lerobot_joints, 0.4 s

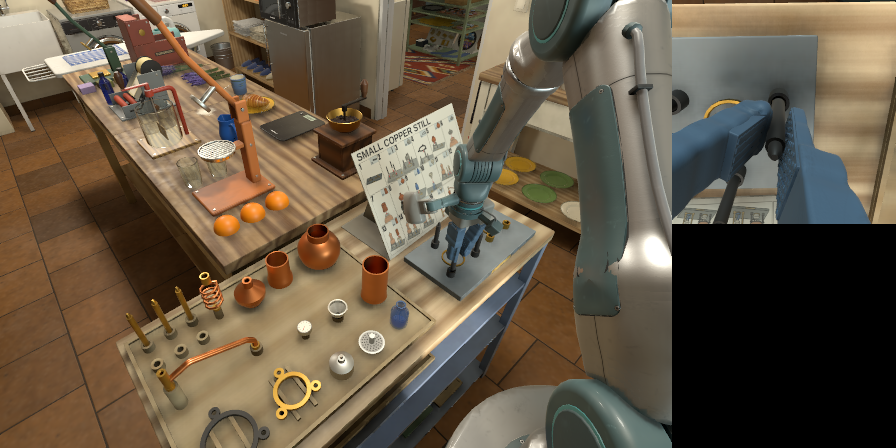R joints 50 45 107 0 28 -25, 372 -403 97, -1 0 -100, 42 91 0, 11. Torso joints 312. Base. Camera 148 234 738, 52 -55 -66, -74 -67 -3
{"j1.pos": 49.6, "j2.pos": 44.8, "j3.pos": 106.9, "j4.pos": -0.2, "j5.pos": 28.5, "j6.pos": -24.5, "grip.pos": 12, "t1.pos": 311.6, "forward.pos": 0.0, "left.pos": 0.0, "turn_left.pos": 0.0}

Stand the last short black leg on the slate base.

{"j1.pos": 49.6, "j2.pos": 46.6, "j3.pos": 106.4, "j4.pos": -0.3, "j5.pos": 27.0, "j6.pos": -24.5, "grip.pos": 0, "t1.pos": 311.6, "forward.pos": 0.0, "left.pos": -0.2, "turn_left.pos": 0.0}
